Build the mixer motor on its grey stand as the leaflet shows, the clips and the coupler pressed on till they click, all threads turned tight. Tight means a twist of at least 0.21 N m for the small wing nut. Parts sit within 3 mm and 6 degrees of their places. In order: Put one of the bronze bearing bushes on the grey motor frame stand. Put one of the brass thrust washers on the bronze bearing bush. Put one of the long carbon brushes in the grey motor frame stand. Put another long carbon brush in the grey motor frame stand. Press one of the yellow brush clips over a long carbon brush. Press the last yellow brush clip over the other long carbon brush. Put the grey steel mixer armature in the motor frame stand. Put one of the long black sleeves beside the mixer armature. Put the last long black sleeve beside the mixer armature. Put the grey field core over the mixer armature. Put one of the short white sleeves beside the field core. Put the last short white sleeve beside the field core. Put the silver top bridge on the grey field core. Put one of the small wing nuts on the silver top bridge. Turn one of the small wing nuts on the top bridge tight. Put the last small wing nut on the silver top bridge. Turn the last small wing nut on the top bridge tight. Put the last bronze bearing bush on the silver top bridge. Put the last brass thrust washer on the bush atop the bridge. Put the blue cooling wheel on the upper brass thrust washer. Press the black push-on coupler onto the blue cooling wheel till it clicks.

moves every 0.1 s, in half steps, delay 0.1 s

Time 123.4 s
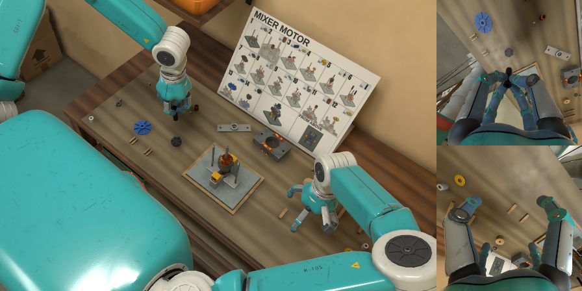C557 R569730349500600500429500571114t500436623i564500623m500564623r436500623e574639287 L484710411500600500536500593007t500509622i512500623m500488622r491500622e425615421

L586492439500454500500t501491495i479498487m503520487r515498491
L587496444500456500500t501491495i479498487m503520487r515498492
L570496459500464500500t501491495i479498487m504520487r514498492
L548496472498474499500t501491495i479498487m504520487r515498492
L523498485t501491495i479498487m504520487r515497491
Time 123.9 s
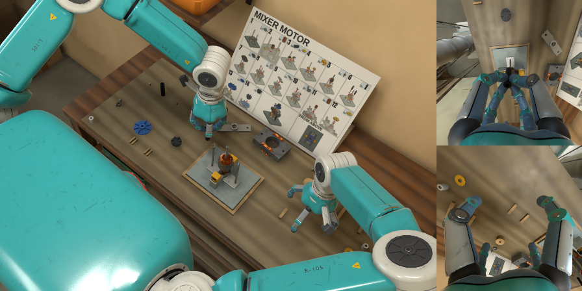C557 R569730349500600500429500571114t500436623i564500623m500564623r436500623e574639287 L506708396499600500496500600008t500509622i512500623m500488622r491500623e445618407

L505498494501496498500t501491495i479498487m504520487r515497491
L498496499501500498500t501491495i479498487m504520487r515497491
Lt501491495i479498487m504520487r514497492
Lt501491495i479498487m504520487r514497492
Lt501491495i479498487m504520487r514497492
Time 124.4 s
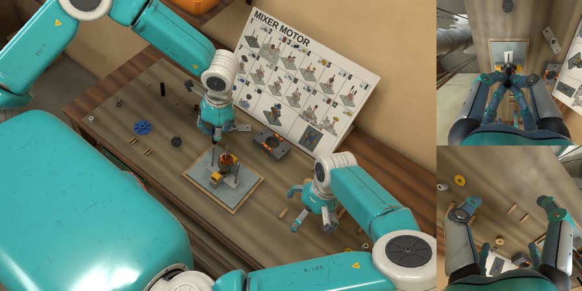C557 R569730349500600500429500571114t500436623i564500623m500564623r436500623e574639287 L509708394500600500490500600008t500509622i512500623m500488622r491500623e447619405

Lt501491495i479498487m504520487r514497492
Lt501491496i479498487m504520487r514497492
Lt501491496i479497487m504520487r514497492
Lt501491495i479497487m504520487r514497492
Lt501491495i479497487m504520487r514497492
L498498499t501491494i479497486m504520487r514497492
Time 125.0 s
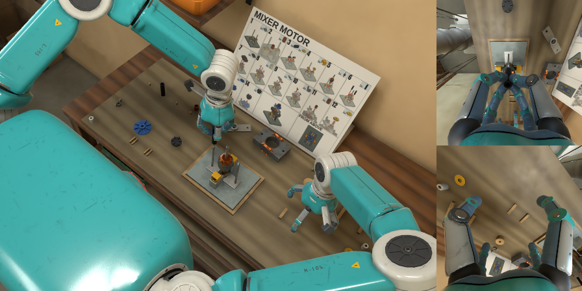C557 R569730349500600500429500571114t500436623i564500623m500564623r436500623e574639287 L509708394500600500490500600008t500510623i512500623m500489622r491500623e447619405

L500504500500500503500t501491495i479497487m504520487r514497492
L500510500t501491495i479497487m504520487r514497492
L500510500499500502500t501491495i479497486m504520487r514497492
L498508499t501491495i479497486m504520487r514497492
L498508499t501491495i479497486m504520487r513497492
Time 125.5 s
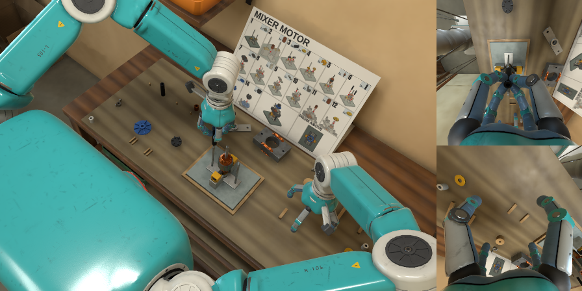C557 R569730349500600500429500571114t500436623i564500623m500564623r436500623e574639287 L509710394499600500490500600008t500510622i512500623m500489622r491500623e448620405

L498508496t501491495i479497486m504520487r513497492
L500504497t501491495i479497486m504520487r513497492
Lt501491495i479497487m505520487r513497493
Lt501491495i479497487m505520487r513497493
Lt501491495i479497487m505520487r513497493
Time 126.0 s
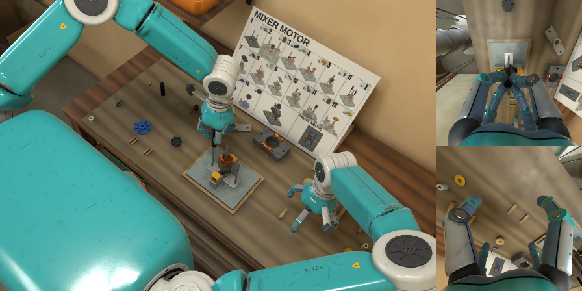C557 R569730349500600500429500571114t500436623i564500623m500564623r436500623e574639287 L509712394499600499490500600008t500510622i512500622m500489622r491500623e449621405

L498502499t501491495i479497487m505520487r513497493
L498526499t501491495i479497487m505520487r513497493
L498554499t501491495i479497487m505520487r513497493
L498568499t501491495i479497487m505520487r513497493
L498570499t501491495i479497487m505520487r513497493
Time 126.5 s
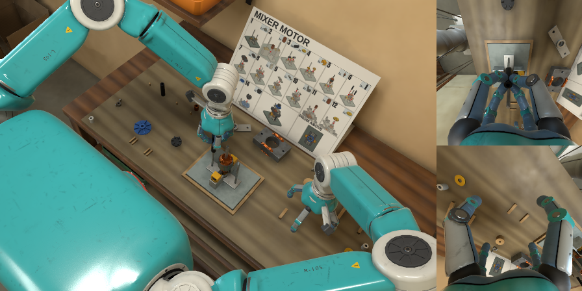C557 R569730349500600500429500571114t500436623i564500623m500564623r436500623e574639287 L509720394498600499491500600008t500510622i512500622m500489622r491500623e451624406

L498570499t501491495i479497487m505520487r513497493
L500564500t501491495i479497487m505520487r513497493
L500542500t501491495i479497487m505520487r513497493
L500516500t501491495i479497487m505520487r513497493
L498502499t501491495i479497486m505520487r513497493
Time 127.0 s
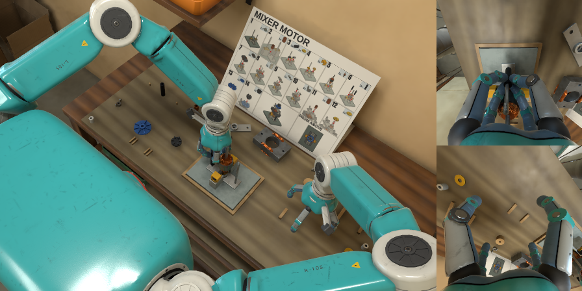C557 R569730349500600500429500571114t500436623i564500623m500564623r436500623e574639287 L509736394498600499491500600008t500510622i512500622m500488622r491500623e456634406

Lt501491495i479497486m505520487r513497493
R500498500 Lt501491495i479497486m505520487r513497493
Lt501491495i479497487m505520487r513497493
Lt501493497i483498491m502515491r510498495
Lt500498499i494499498m501506498r503499499
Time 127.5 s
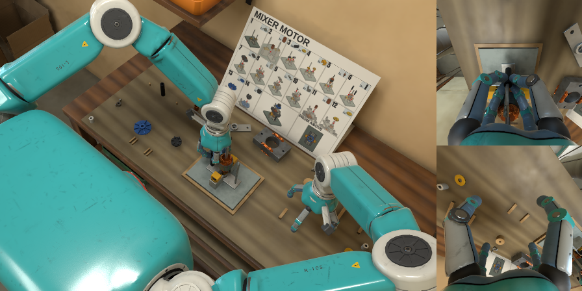C557 R569730349500600500429500571114t500436623i564500623m500564623r436500623e574639287 L509736394499600500491500600008t500510622i512500622m500488622r491500623e456635406

Lt500501500i501500500m500499500r499500500
Lt500502500i502500500m500498500r498500500
Lt500503499i503500499m500497499r497500499
Lt500504499i504500499m500496499r496500499
Lt500510500i509500500m500491500r489500500
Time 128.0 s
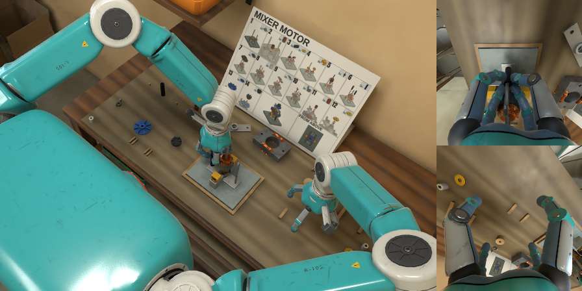C557 R569730349500600500429500571114t500436623i564500623m500564623r436500623e574639287 L509736394499600500491500600014t500513622i515500623m500486622r488500623e456635406

Li507500501m500493501
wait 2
Lm500499500
Lm500499500
L498494499
L498472499
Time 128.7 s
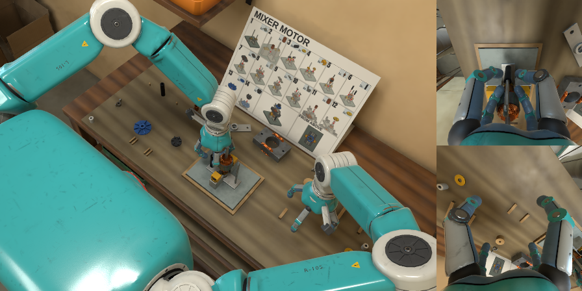C557 R569730349500600500429500571114t500436623i564500623m500564623r436500623e574639287 L509736394499600500490500600030t500522623i523500623m500478623r478500623e456635406

L496448502500502500500
L478438518501514498500
L457444537503530497500
L437476555501546498500
L426510566500556500500
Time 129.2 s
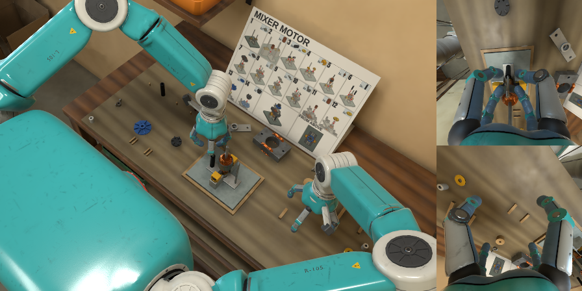C557 R569730349500600500429500571114t500436623i564500623m500564623r436500623e574639287 L505725398500600500501500600031t500522623i523500623m500478623r478500623e449626409

L422526570500558500500
L422526570500558500500
L420526572500560500500
L420524572502560501500e430514551
L425524576503560500500e430516544
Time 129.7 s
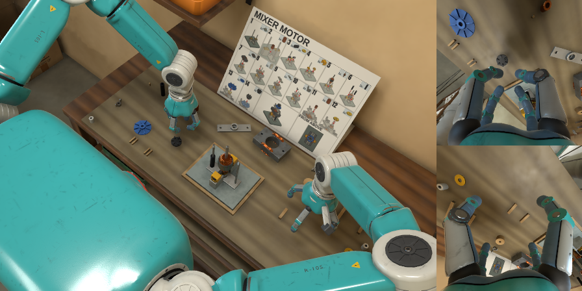C557 R569730349500600500429500571114t500436623i564500623m500564623r436500623e574639287 L484731417500600500552500585031t500522623i523500623m500478623r478500623e431628426

L431520581501560498500e428524544
L442516590500560500500
L457510599502560501500
L475504603502560501500
L489500602500558500500
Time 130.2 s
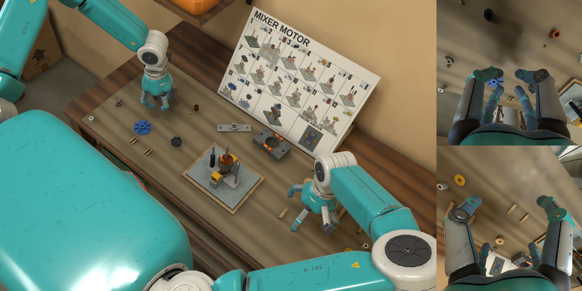C557 R569730349500600500429500571114t500436623i564500623m500564623r436500623e574639287 L467736440500600500589500545031t500522623i523500623m500478623r478500623e413635438

L494498583500546500500
L494496557501532498500
L498496527501518498500
L499496507
hold
